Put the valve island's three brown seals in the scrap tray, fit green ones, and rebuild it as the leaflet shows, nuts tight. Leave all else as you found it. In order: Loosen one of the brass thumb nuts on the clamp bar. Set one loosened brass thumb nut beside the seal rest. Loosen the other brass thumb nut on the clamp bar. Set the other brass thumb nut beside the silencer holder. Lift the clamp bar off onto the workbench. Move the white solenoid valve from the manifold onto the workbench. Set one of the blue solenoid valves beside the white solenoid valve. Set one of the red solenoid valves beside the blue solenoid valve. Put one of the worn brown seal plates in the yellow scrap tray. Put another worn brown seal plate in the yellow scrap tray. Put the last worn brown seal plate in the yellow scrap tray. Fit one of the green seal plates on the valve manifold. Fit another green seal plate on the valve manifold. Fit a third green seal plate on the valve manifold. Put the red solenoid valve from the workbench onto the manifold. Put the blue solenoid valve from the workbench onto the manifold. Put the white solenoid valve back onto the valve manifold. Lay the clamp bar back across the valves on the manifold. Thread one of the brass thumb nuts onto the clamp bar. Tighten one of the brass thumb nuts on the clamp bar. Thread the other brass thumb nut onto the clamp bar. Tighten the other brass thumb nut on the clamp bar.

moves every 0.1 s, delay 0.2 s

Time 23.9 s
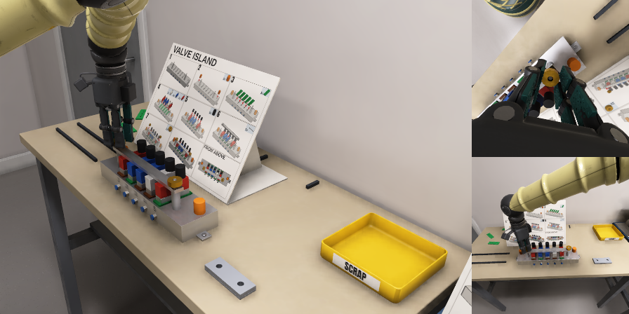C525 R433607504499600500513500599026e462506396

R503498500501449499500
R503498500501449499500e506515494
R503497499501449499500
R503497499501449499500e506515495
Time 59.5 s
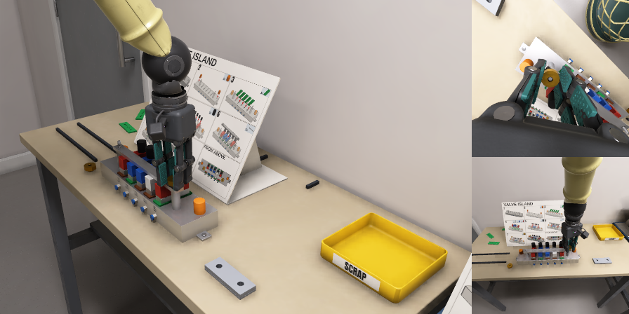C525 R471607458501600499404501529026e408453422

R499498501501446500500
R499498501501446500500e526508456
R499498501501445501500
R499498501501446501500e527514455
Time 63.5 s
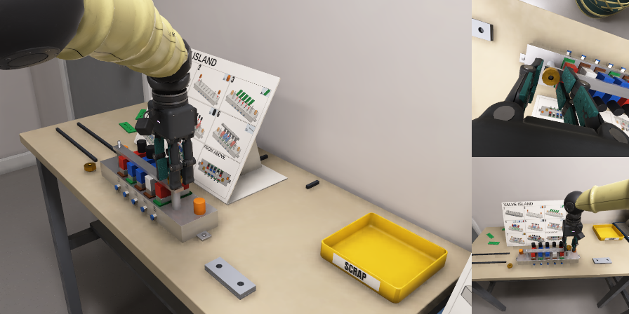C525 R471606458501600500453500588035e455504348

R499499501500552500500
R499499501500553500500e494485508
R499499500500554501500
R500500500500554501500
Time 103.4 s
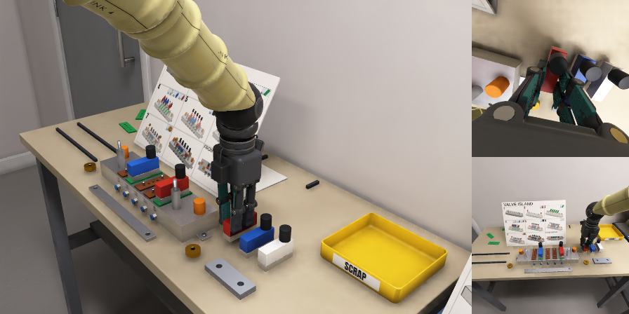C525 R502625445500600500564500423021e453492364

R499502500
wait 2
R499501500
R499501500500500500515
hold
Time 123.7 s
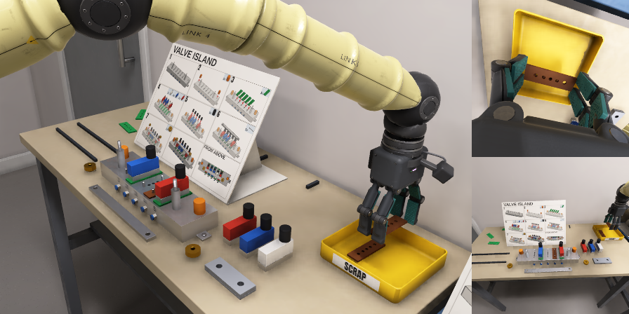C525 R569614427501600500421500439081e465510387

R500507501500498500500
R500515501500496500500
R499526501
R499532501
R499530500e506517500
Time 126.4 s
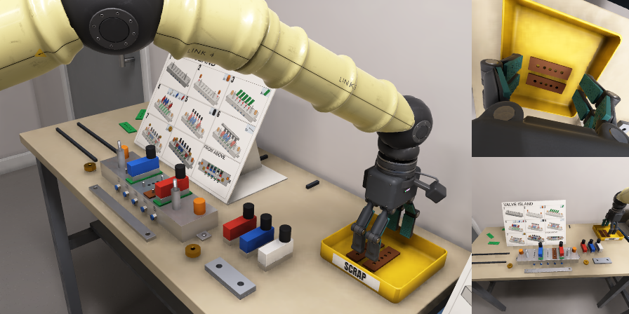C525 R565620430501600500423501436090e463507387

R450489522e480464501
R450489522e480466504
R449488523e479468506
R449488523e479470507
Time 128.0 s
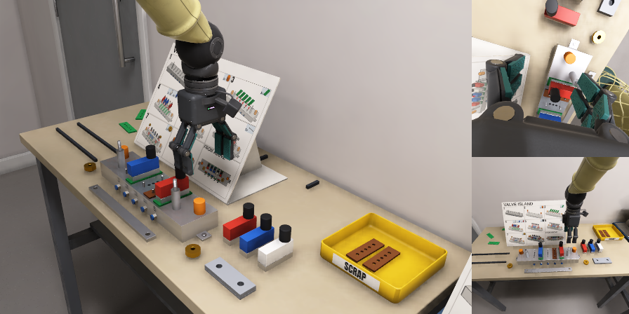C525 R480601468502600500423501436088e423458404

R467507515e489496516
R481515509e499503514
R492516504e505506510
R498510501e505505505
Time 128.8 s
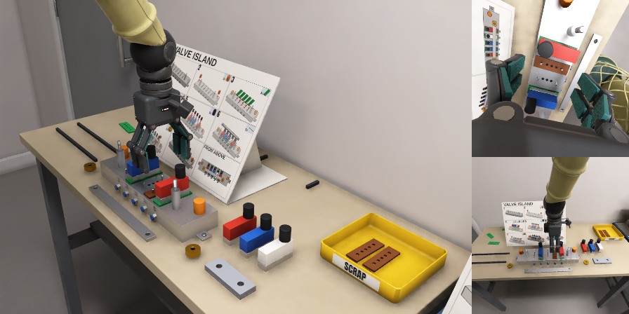C525 R462607476501600500423501436088e418457413

R500501500
R499507499
R498515499
R499522500
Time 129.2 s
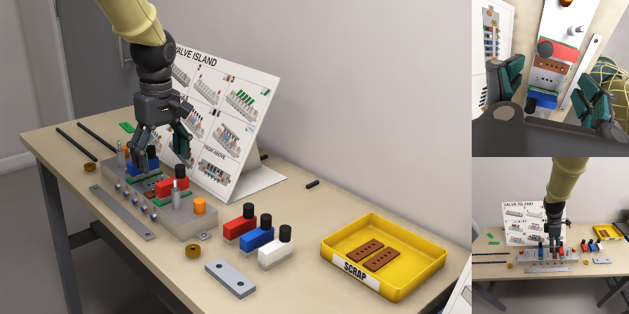C525 R462607476501600500423501436088e419457414

R500526500e511513514
R500525500e511513513
R499521500e509511511
R499515500e506508509
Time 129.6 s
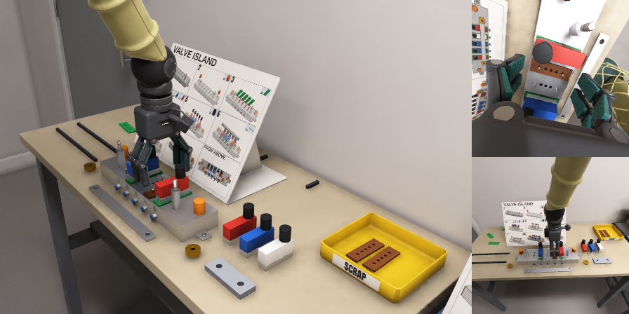C525 R462617476500600500423500436088e423462419

R500510500e504506506
R500505500e502503503
Re501501501
hold
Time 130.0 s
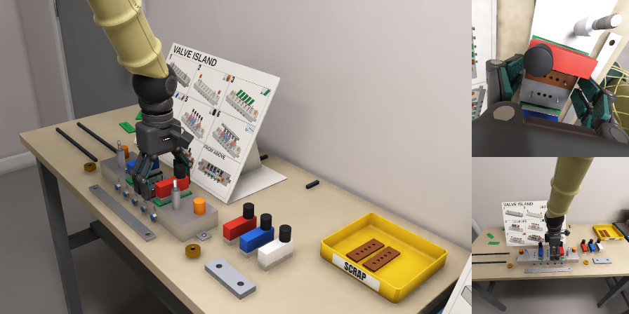C525 R462623476501600500423501436088e425465422

R499499500500500500460
R500500500499500500460
R500500500500500500460
R500500500500500500490
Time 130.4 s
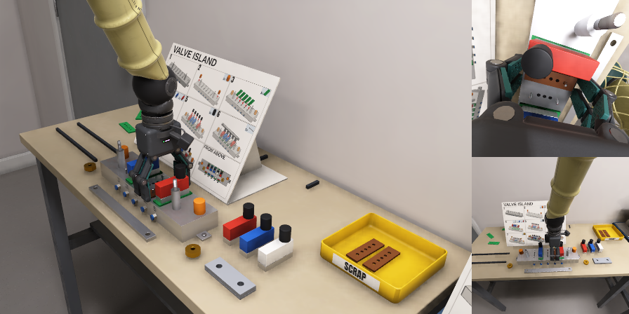C525 R462623476501600500423501436081e425464422

R500500500500500500490
R500500500500500500490
hold
hold
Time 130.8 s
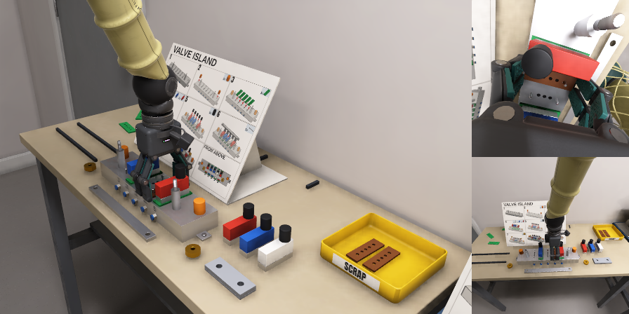C525 R462623476501600500423501436081e425464422

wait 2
R500486500
R500471500
R500456500e483479476
R502451499e482479471
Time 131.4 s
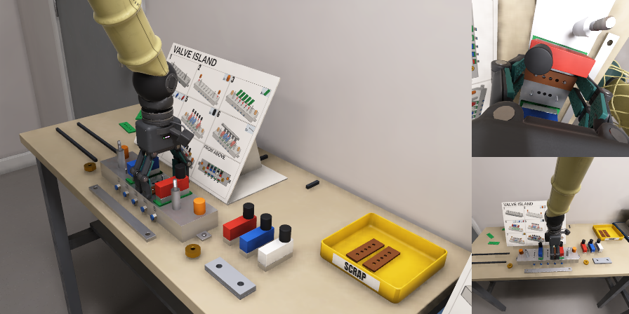C525 R462618476501600500423501436081e422461419

R515460494e492488471
R529475487e505498473
R541490482e517507477
R546500479e522513481
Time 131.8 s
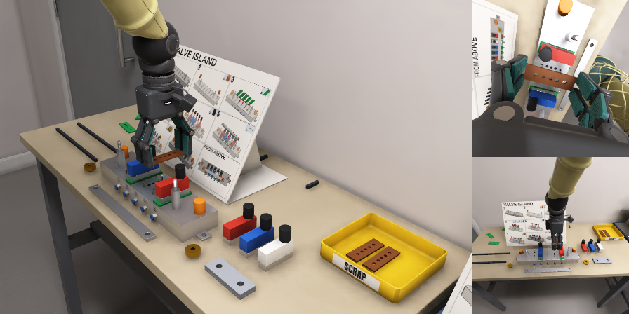C525 R468601473501600500423501436081e419456407

R547504478e523515483
R547504478e522516484
R548503477e522516485
R548504477e521517485
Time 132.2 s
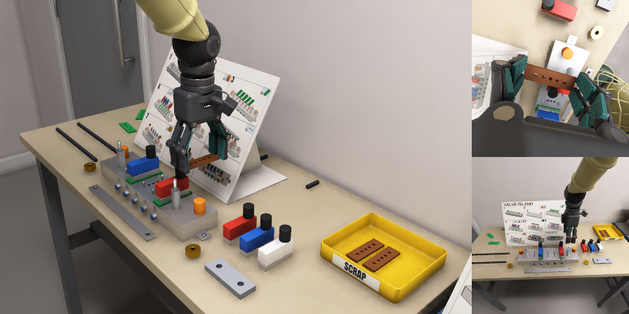C525 R489601463500600500423500436081e429462398

R547504478e521518486
R547504478e520520487
R547503478e520520487
R547503478e520521488
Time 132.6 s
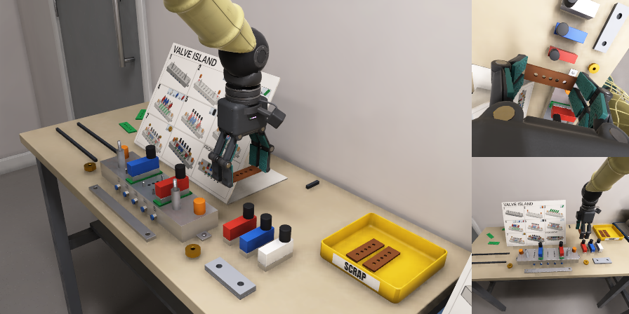C525 R509603453500600500423500436081e438470391

R548503478e519522490
R547504478e520524491
R547504478e519524492
R547503478e519525494
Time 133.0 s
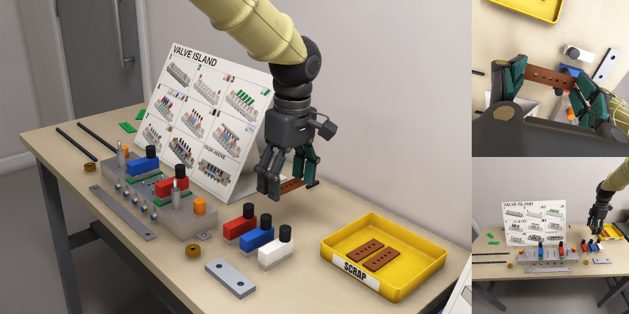C525 R530604443500600500423500436081e447481386

R548503478e518527495
R547503478e519529496
R547504478
R546504478
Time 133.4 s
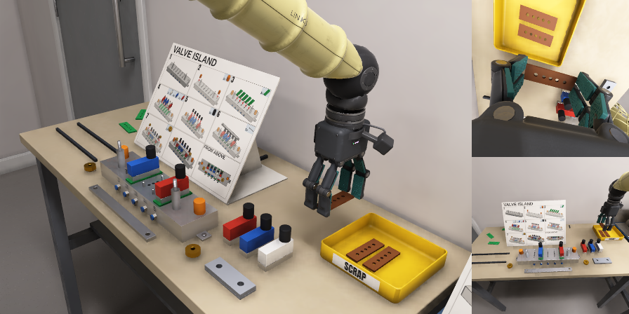C525 R551606433500600500423500436081e456493383

R545504479
R540506481
R528512488
R515517494
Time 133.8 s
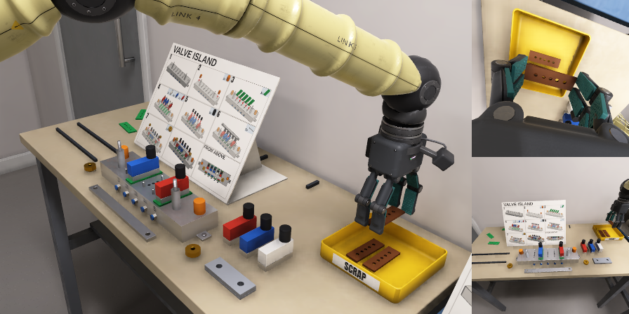C525 R570608423500600500423500436081e464508384

R505514498
R500507500
hold
R499500501
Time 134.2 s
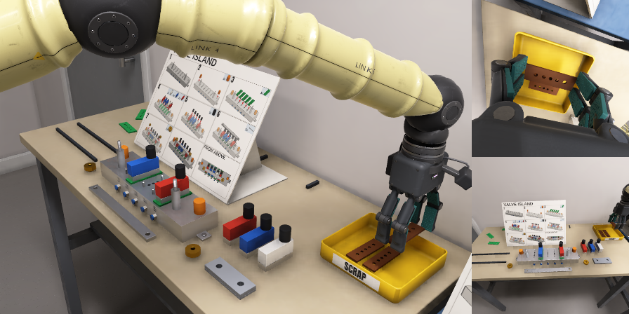C525 R574614421500600500423500436081e467514386

hold
hold
R499506501
R499515501e503509498
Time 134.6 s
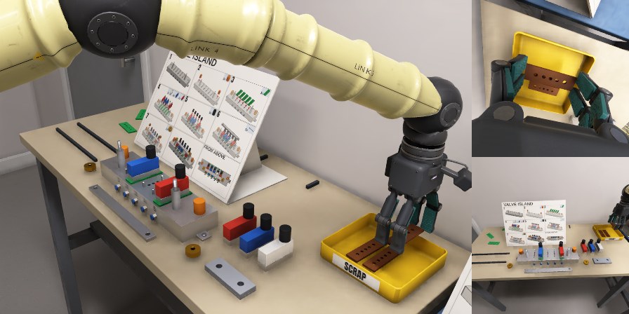C525 R574614421500600500423500436081e467514386

R500525500
R500530500
R499529501
R499523501
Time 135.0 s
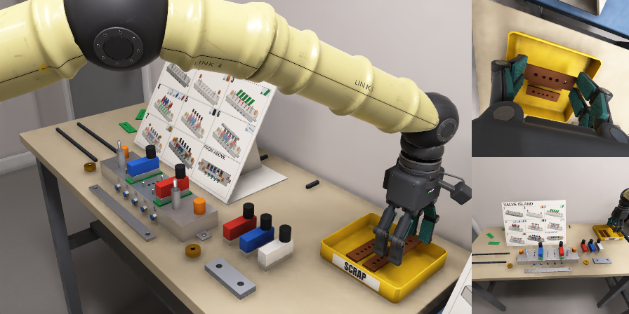C525 R574624421500600500423500436081e469520386

R499516500
R500509500
R500504501
hold
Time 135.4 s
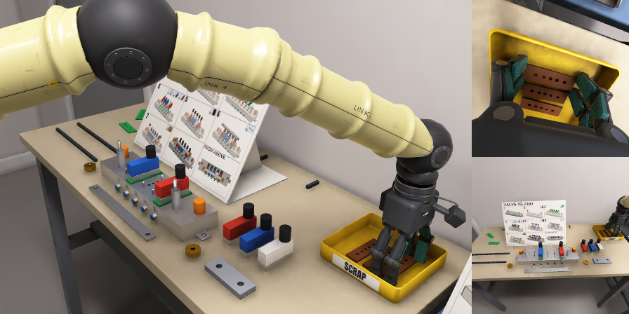C525 R574632421501600500423500436081e470524387

hold
R499501500
R499500500499500500514
R499500500499500500509
hold
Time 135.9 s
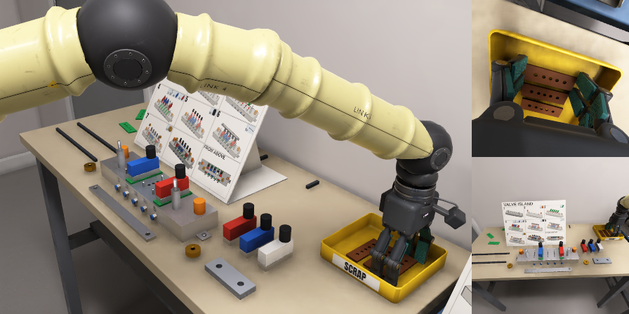C525 R574632421501600500423501436082e470524387

hold
hold
hold
R499488501
R498475500500500500504
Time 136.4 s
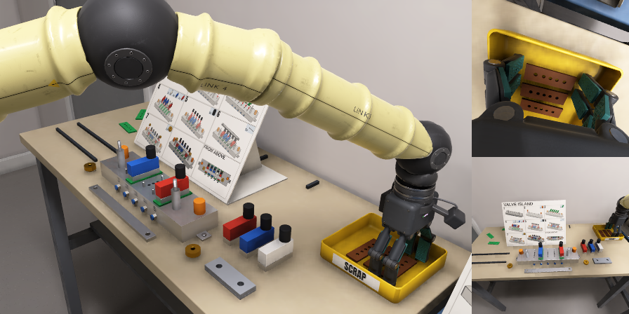C525 R574632421501600500423500436090e470524387

R495462500
R489456499e489470487
R479458497
R469464495
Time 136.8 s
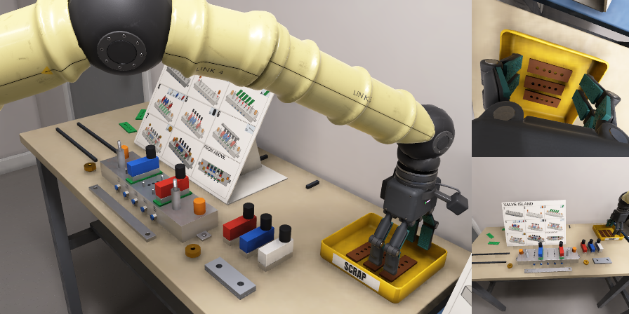C525 R573620421501600500423501436094e466514384

R463469495
R462472495
R466477495
R471482495
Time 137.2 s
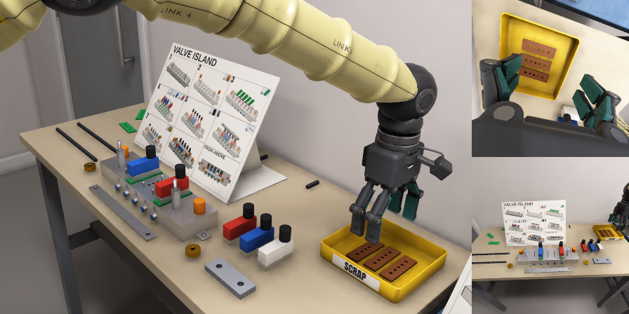C525 R560605419502600500423501436094e457495376

R479487497
R486490498e492490490
R493495500e497497493
R497499500e499500498
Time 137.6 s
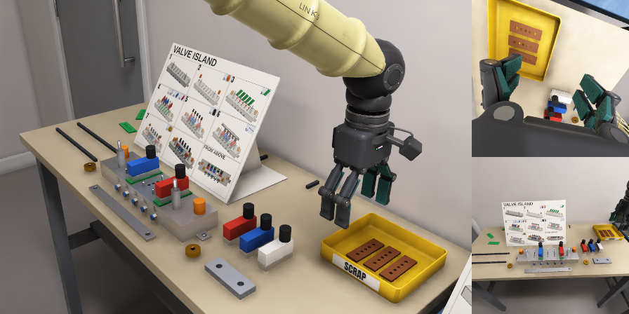C525 R549598417502600500423501436094e450486371

Re500501501
hold
hold
hold
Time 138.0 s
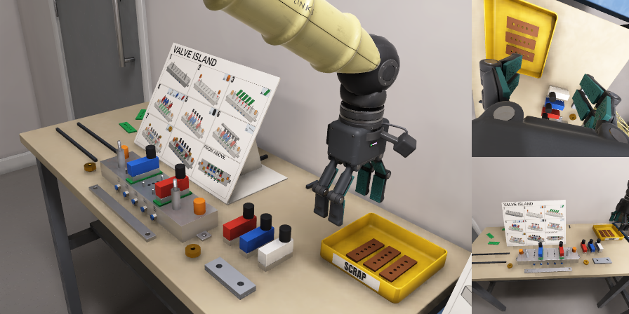C525 R548598417501600500423500436094e450486371

hold
R498499503500499500500
R494498508501498500500e498496505
R490497513501496501500e496492509
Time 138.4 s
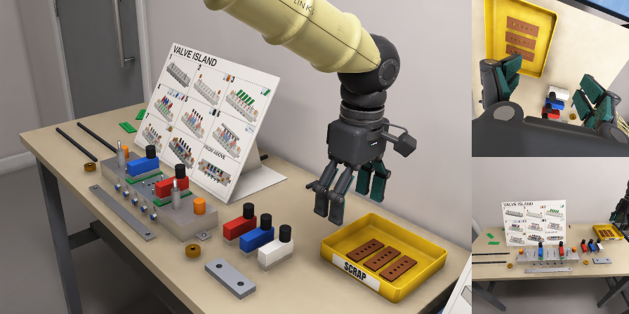C525 R547598418501600500423500436094e450486371

R485496518501494501500e495490512
R481495523501493501500e492488515
R478495525501492501500e490486518
R474495527501491502500e489484520
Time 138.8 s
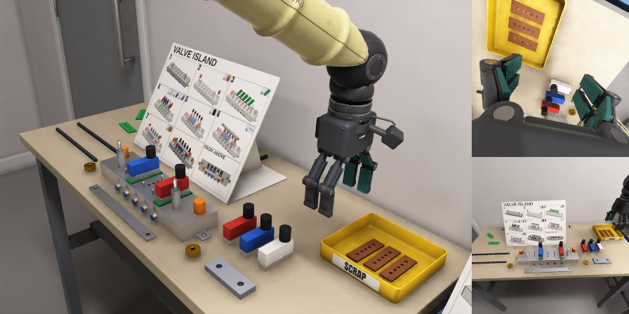C525 R542596425499600501429500430094e448482376

R471495529502490502500e487482523
R467495531502490502500e483480526
R464495530502490502500e481480527
R461496528501489502500e479479528
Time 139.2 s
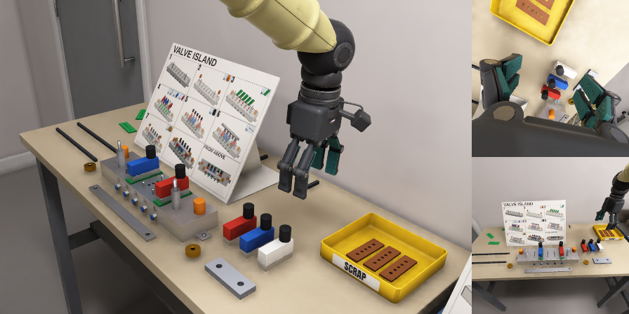C525 R530594437497600503440501420094e442474386

R460496527501489501500e477479530
R459497524501489502500e474479531
R458498521501490502500e472480532
R459499518501490501500e471481531
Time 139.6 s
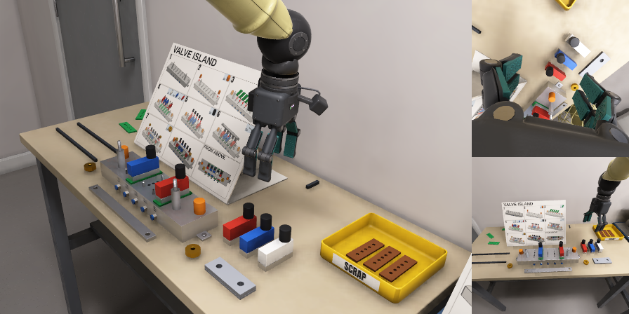C525 R513593449494600504453501411094e431464399

R459499514500491501500e469482531
R461499510500492500500e468484530
R463500507500493500500e468486529
R465501504500493500500e468487529
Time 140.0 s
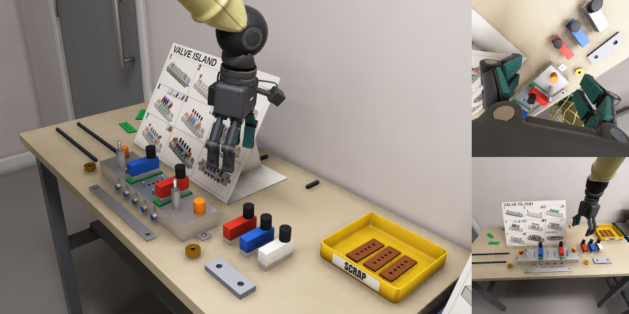C525 R495593456493600504466502406094e418456413

R467501502499494499500e468489527
R470501499499495498500e469491526
R473500497499496499500e470493524
R477500496499496499500e472495522
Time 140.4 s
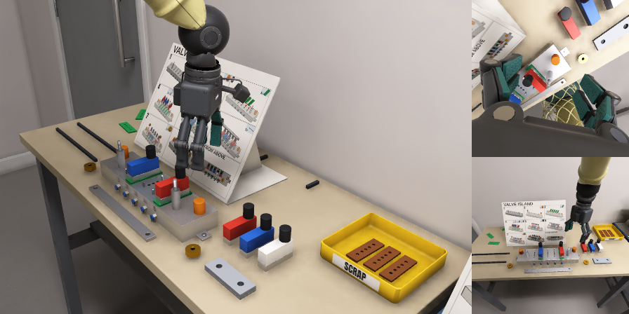C525 R481593457495600503475501403094e404451425

R480501495499497498500e475496519
R482501495499498498500e477496517
R485500495499498498500e481498515
R488500496e484499512
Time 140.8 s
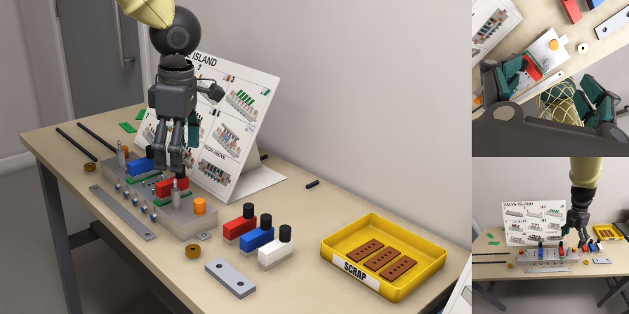C525 R472594455498600502479501402094e393449433

R491500496499499499500e487500509
R494500497e491500507
R497500498
hold
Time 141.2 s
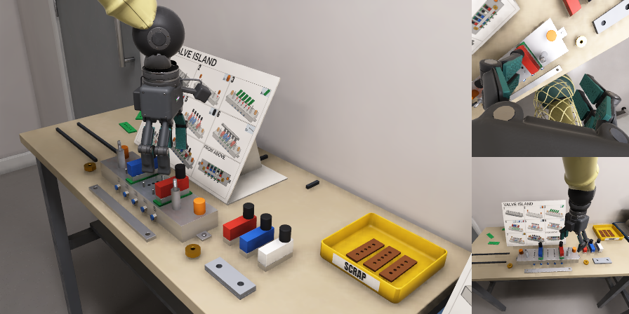C525 R468594453500600500481500402094e387449437

hold
hold
hold
B500500503
B501500510
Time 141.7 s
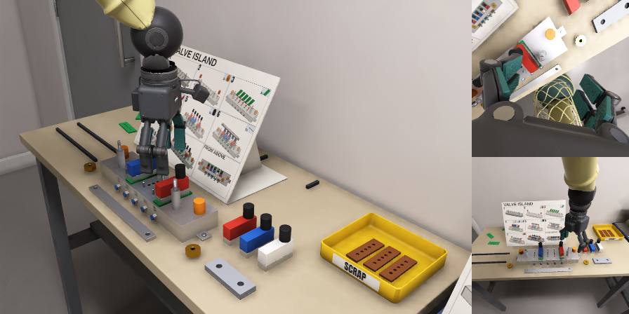C525 R468594453500600500481500402094e387449437

B501500521
R499500502 B502500532
B503500543
R499500502 B503500552
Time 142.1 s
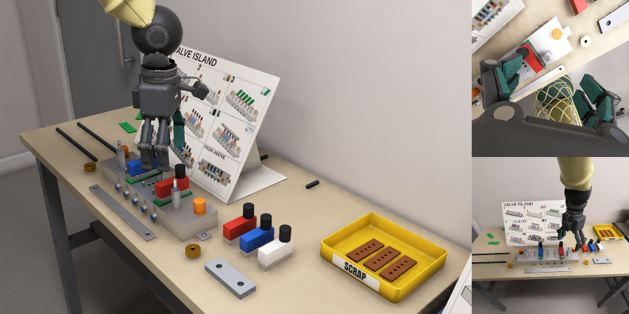C525 R467594460499600500485500401094e386449443

R500500502 B504500561
B504500567
R500500501500499499500 B504500573
B505500576
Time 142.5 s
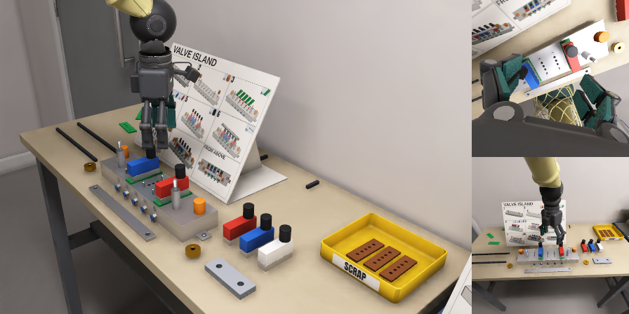C525 R459594489499600500502500400094e383449459

R499499500500500500500 B505500578
B505500578
B505500579
B505500576
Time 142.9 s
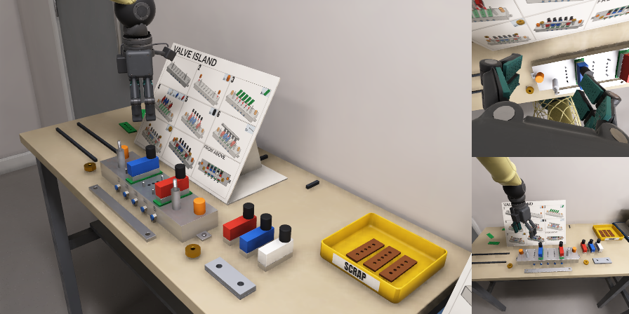C525 R442594525500600500525500403094e374449478

B504500569
B504500563
B504500556
B503500547
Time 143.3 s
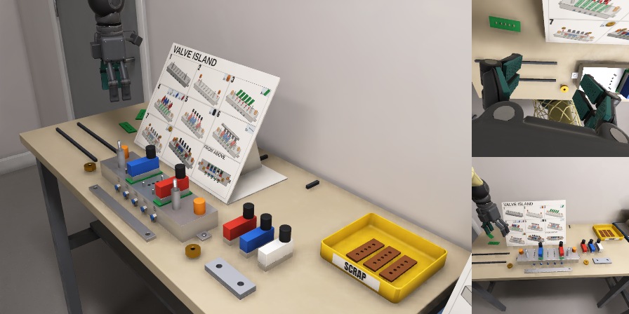C525 R418594554500600500546500411094e363449493

R500500499 B502500538
B502500527
R501499499 B501500515
R502500499
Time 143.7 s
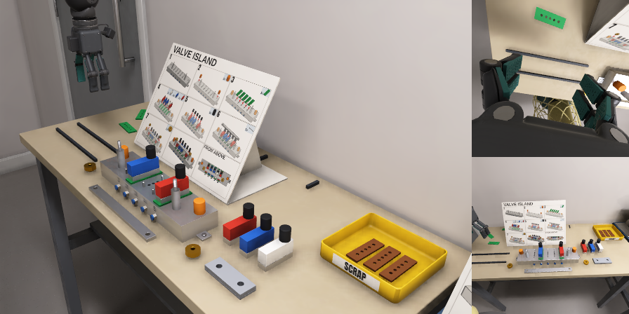C525 R401594569500600500557500418094e355449501

hold
hold
hold
hold
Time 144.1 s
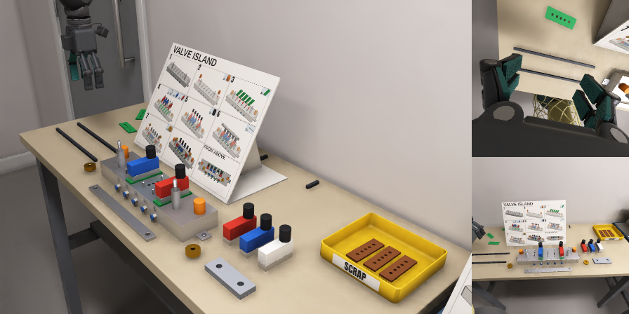C525 R399594571500600500559500419094e355449501

R508505508
R518512518
R527519527
R532521532500501499500
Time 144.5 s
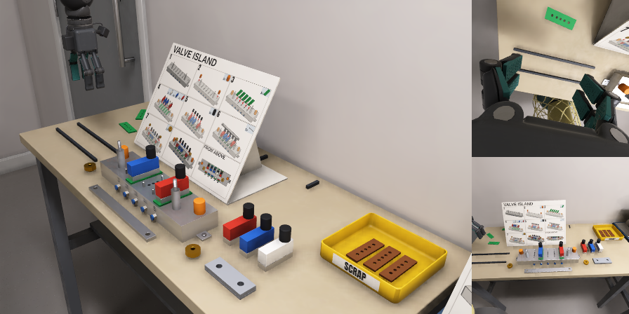C525 R402595573500600500559500419094e359451505

R534521532500501499500
R534520532
R536520532
R538519531
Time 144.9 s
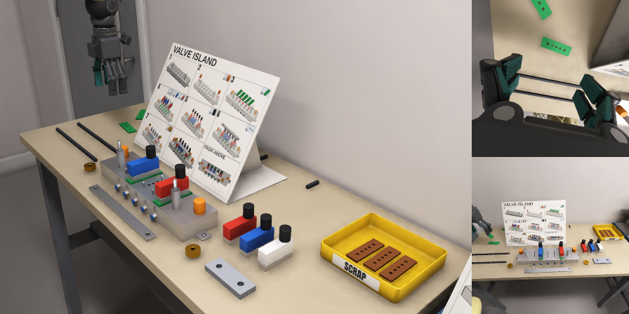C525 R416604586500600499558499418094e370461519

R539517530
R539516528
R538514524
R536512519
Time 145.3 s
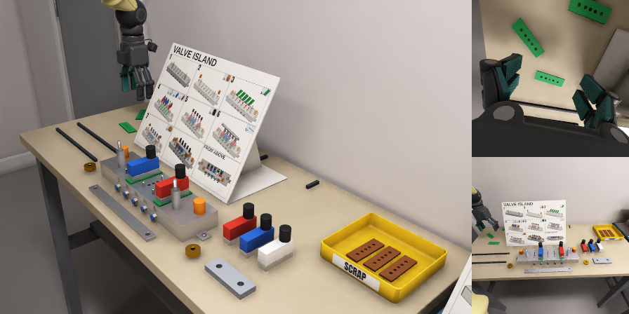C525 R432612599500600499558499419094e383473530

R533508514
R530506509
R524503506
R516502503
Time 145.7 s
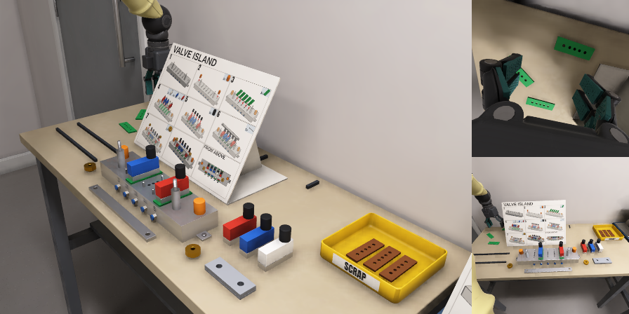C525 R448617607500600499558499419094e394482535

R508501502
hold
R499499500
hold
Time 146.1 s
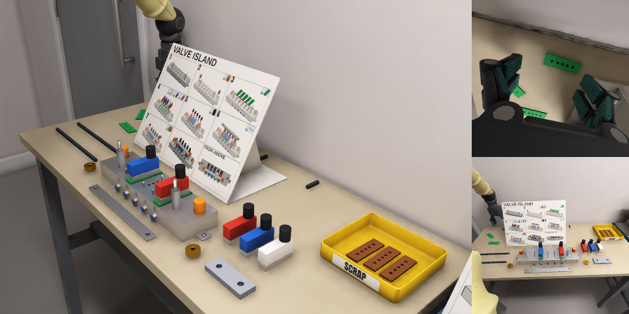C525 R454618608500600499558499419094e397484535

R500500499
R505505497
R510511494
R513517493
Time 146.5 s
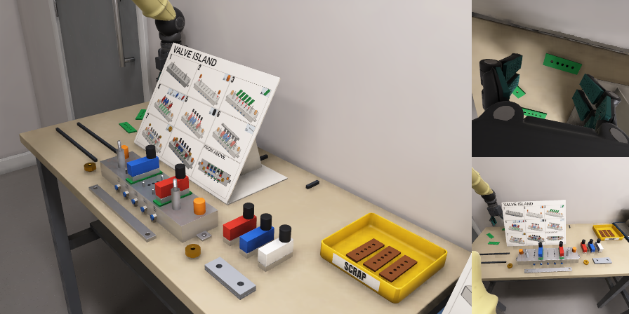C525 R454618608501600500558499419094e397484535

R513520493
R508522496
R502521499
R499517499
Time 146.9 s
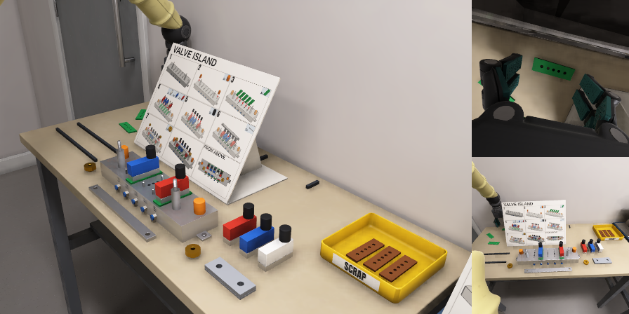C525 R460626605500600499558499419094e403488537

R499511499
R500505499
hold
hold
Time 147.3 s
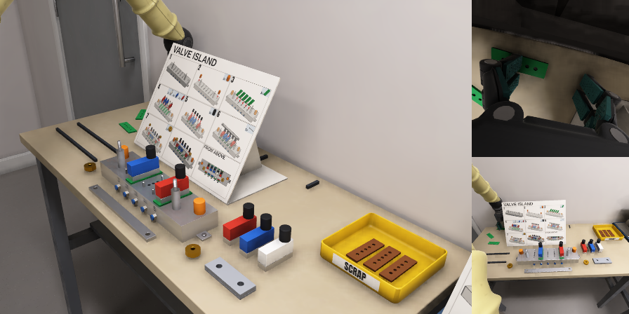C525 R459633605500600499558499419094e404492538

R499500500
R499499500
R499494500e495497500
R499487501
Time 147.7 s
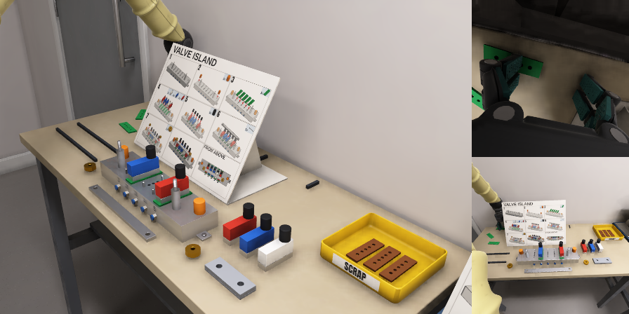C525 R459633605500600500558499419094e404492538

R494478506
R489473512
R483477518
R480486521
